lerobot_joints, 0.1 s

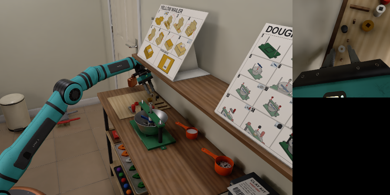R joints -35 49 43 -31 86 -89, 974 507 33, 31 -41 -86, -80 -60 0, 39. Base. Camera 557 -900 722, 23 86 -45, 96 -27 -2
{"j1.pos": -35.4, "j2.pos": 49.4, "j3.pos": 43.4, "j4.pos": -31.2, "j5.pos": 86.4, "j6.pos": -89.4, "grip.pos": 36, "forward.pos": 0.0, "left.pos": 0.0, "turn_left.pos": 0.0}

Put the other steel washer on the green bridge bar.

{"j1.pos": -35.0, "j2.pos": 49.4, "j3.pos": 43.6, "j4.pos": -31.2, "j5.pos": 86.0, "j6.pos": -89.5, "grip.pos": 36, "forward.pos": -0.1, "left.pos": -0.2, "turn_left.pos": 0.0}
